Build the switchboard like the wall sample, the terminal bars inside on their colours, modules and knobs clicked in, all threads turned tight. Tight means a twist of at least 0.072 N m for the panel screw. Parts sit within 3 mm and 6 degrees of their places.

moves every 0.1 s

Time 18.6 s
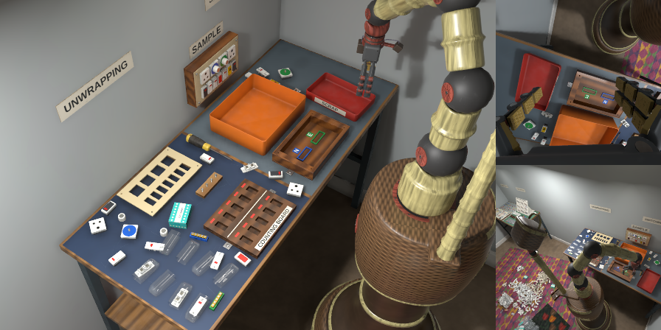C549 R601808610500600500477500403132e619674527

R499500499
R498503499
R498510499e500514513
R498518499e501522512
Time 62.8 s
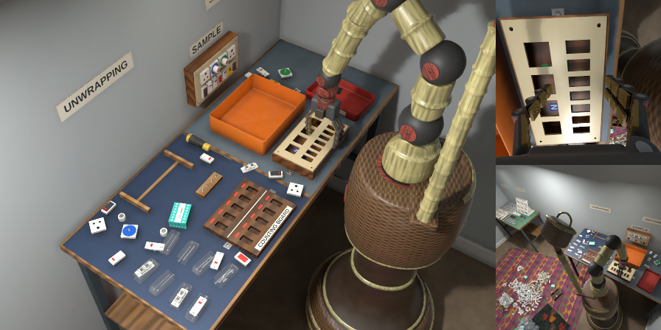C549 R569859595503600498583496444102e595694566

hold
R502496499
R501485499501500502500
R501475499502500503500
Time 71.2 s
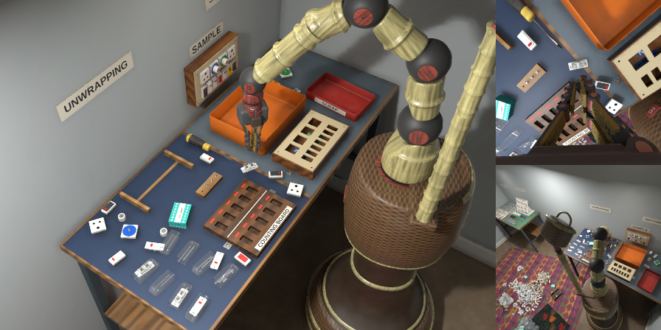C549 R507837566499600500594501533007e575692546

R559502534501473499500
R555510532501473499500
R549520528501474499500
R532531518500481499500
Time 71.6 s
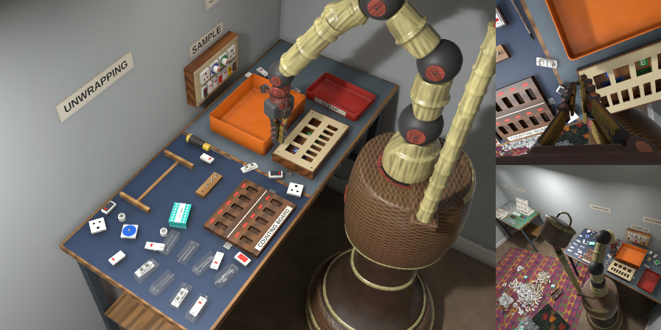C549 R528843578499600500576501564007e585690551

R514534508501489499500
R503524502
hold
R502498499500500501500
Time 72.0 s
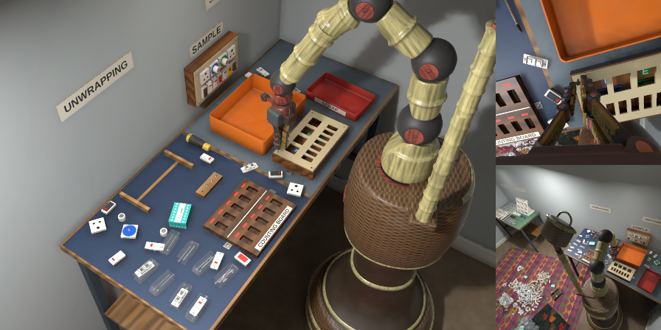C549 R529851579501600500572499569007e580694554

hold
hold
R500499501
hold
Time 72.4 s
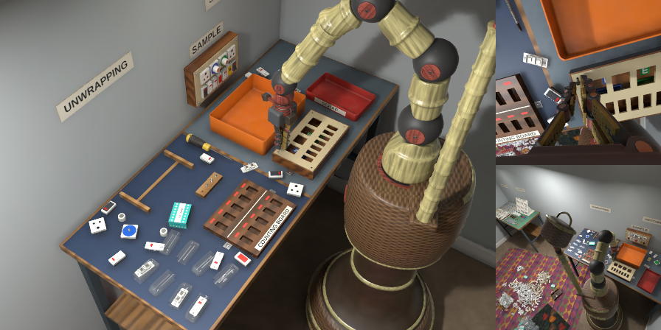C549 R529851579500600500572500569007e581694554

hold
R500499500
hold
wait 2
R501500499
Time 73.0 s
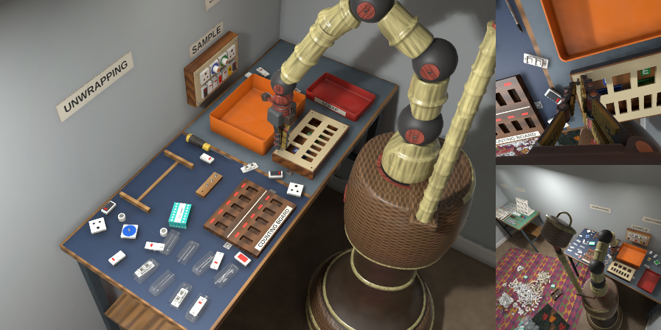C549 R529851579500600500572500569007e580694554

R502502499
R502504499
R502505499
R501505500
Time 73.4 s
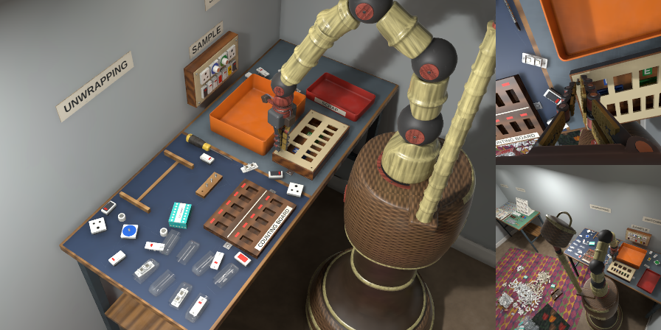C549 R529853578500600500572500569007e579695555

R501505500
R501505500
R501505500
R501507500
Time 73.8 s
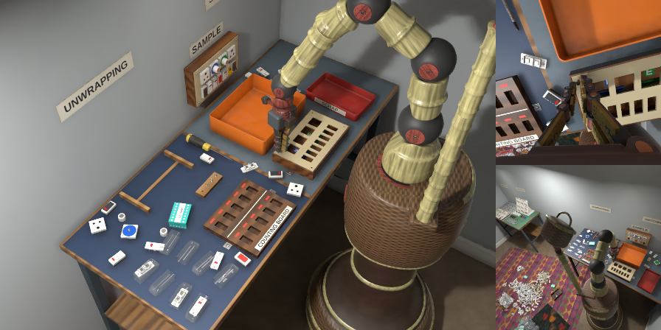C549 R529854579500600500572500569007e578696555

R501499500
hold
hold
hold
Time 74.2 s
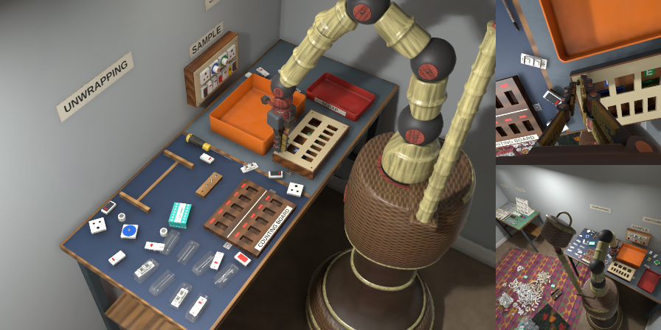C549 R529854579500600500572500569007e578696555

hold
hold
R502494500
R502491500
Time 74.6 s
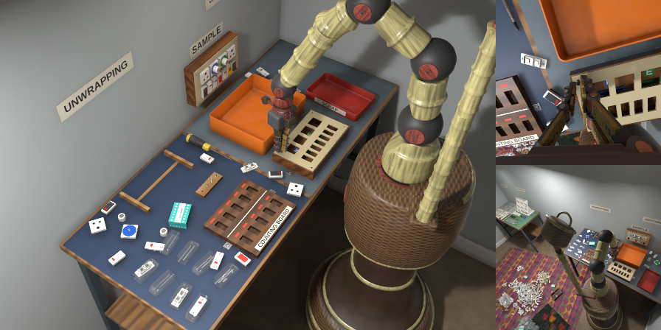C549 R529854578500600500572500569007e579695555

R501491500
hold
hold
hold
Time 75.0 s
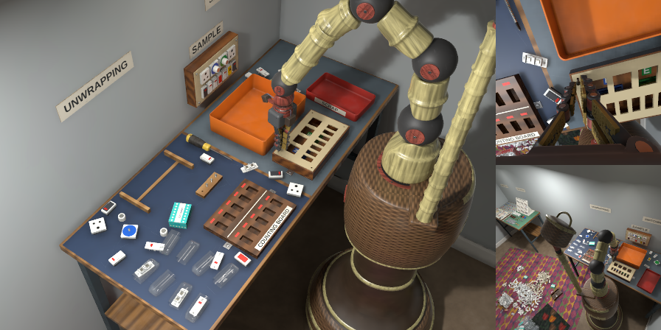C549 R529852578500600500572500569007e580694554

hold
hold
R502498499
hold
hold
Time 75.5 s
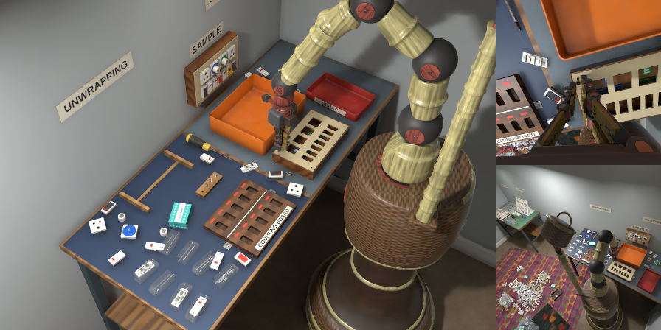C549 R530852578500600500572500569007e580694554

hold
hold
R500500501
R500501501
R500503501
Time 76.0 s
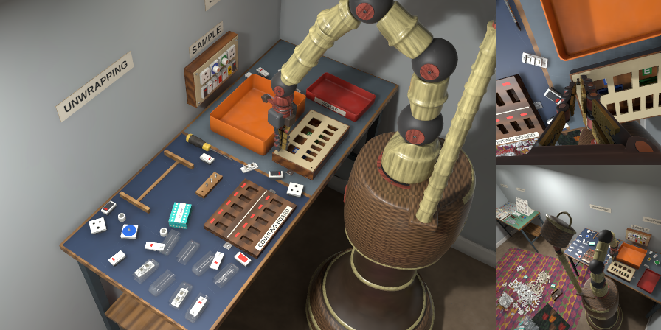C549 R529852578500600500572500569007e580695554

R501504500
R501505500
R501505500
R501505500
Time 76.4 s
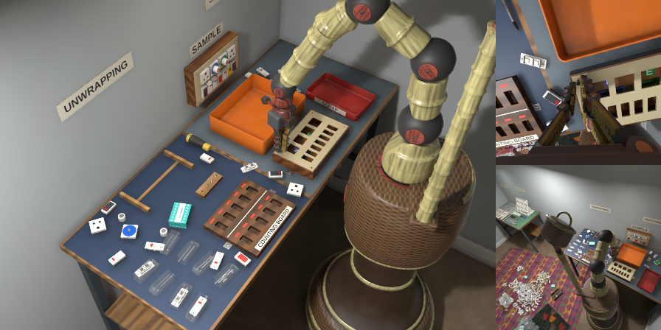C549 R529855579500600500572500569007e578696555

R501505500
R501505500
R501503500501500500500
hold
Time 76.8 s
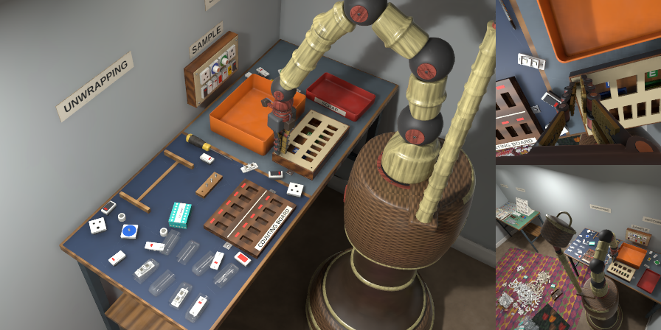C549 R529857578500600500572500569007e577697556

hold
R501500500500514500500
R500500499500529500500
R499500499500545500500
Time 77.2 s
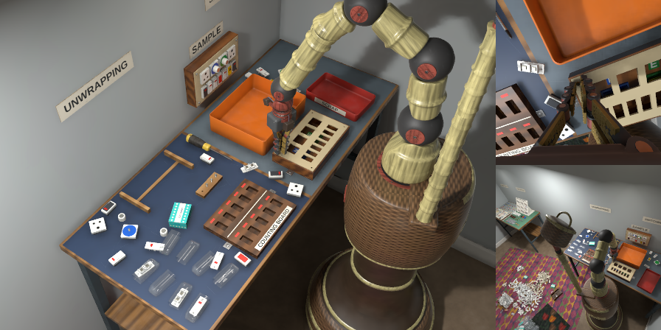C549 R529857578500600501584499555007e577697555

R499500499500554500500
R498500499500559500500
R498500500500560500500
R498500500500560501500
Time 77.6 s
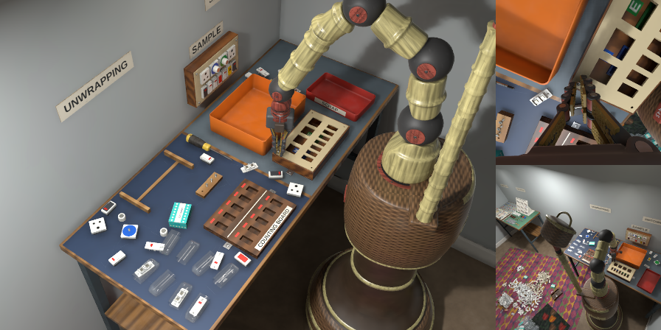C549 R528857578501600501598499481007e576698555

R498500500500561501500
R498500501500561500500
R498500501500560500500
R498500502500560501500
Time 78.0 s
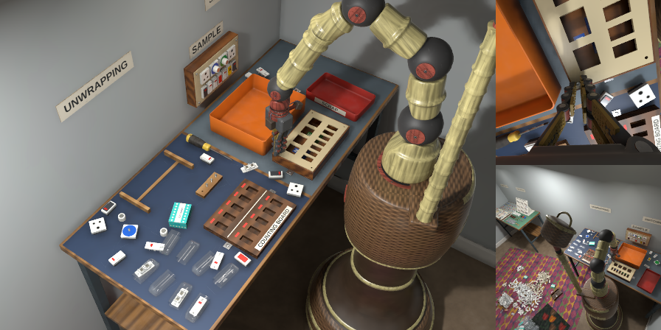C549 R527857579502600500552499415007e575698556

R499500502500561501500
R499500502500561501500
R499500503500561501500
R500500503500560501500
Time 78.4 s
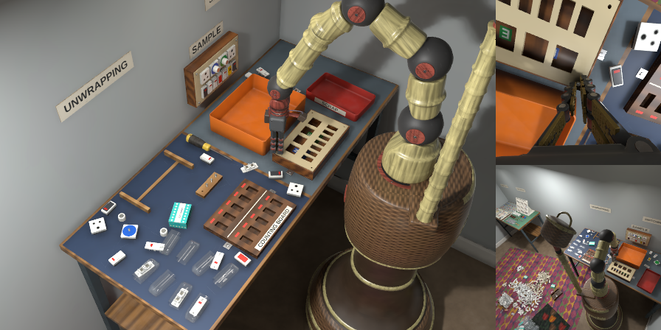C549 R527857580501600499472500404007e575698557

R500500503500561500500
R501500502501561500500
R501500502501561501500
R502500502501560501500
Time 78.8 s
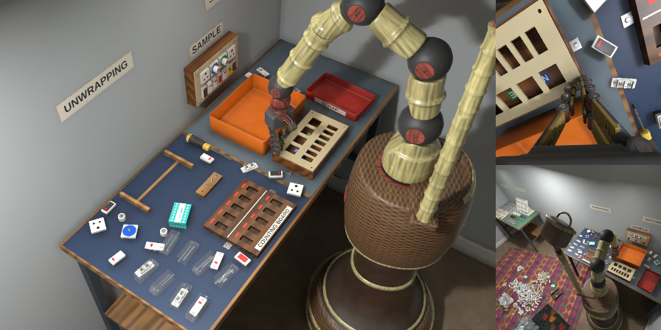C549 R528857580501600499410500456007e576698557

R502500502500560501500
R502500501500561500500
R502500501501561500500
R502500500501561500500
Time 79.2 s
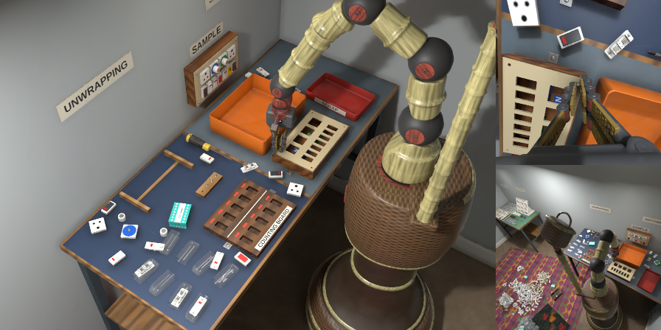C549 R529857580500600499407501537007e576698557

R502500500501560501500
R502500499500560501500
R502500499500561500500
R502500499500561500500
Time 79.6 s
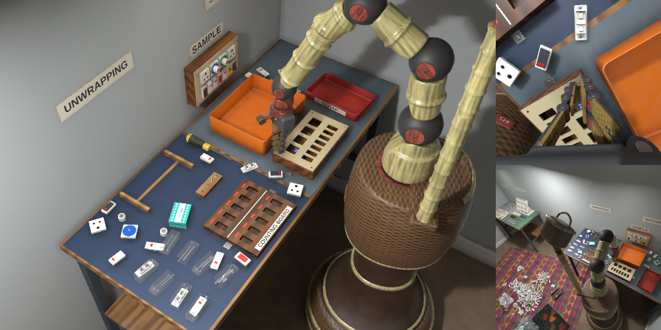C549 R529857580500600500464500593007e577697557

R501500498501557500500
R501500499500537500500
R501500500500516500500
hold
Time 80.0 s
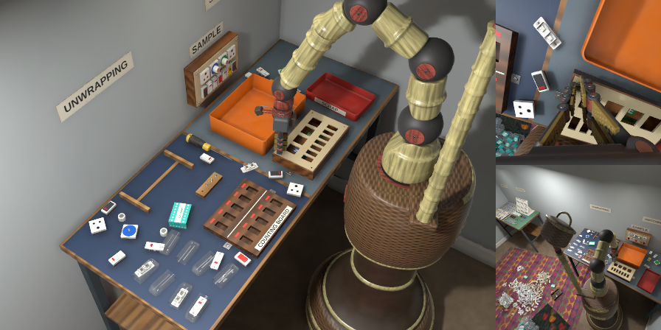C549 R529857579500600500517500599007e577697556

hold
hold
R501499500
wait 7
R501499500500500500510
